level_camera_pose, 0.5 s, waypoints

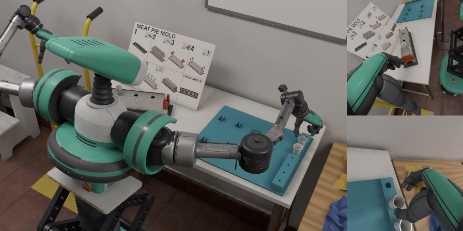R 529 1024 1168, 0 100 -1, 97 0 25, 49, tips 15 15 125, 24 79 126, 6 78 126, -10 40 66, -21 39 59. L -482 876 1435, 1 97 -24, -100 0 -5, 96, tips 15 12 123, 21 -106 124, 4 -106 125, -13 -107 122, -28 -104 102. Base. Camera 1105, 1 63 78, 100 -2 0
R632756542500600499597500525049t500500500i500500500m500500500r500500500l500500500 L379719609501597476400500495096t500500500i500500500m500500500r500500500l500500500 B500500500

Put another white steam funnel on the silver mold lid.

R632765542500600499597500525049i500499500 L380719609
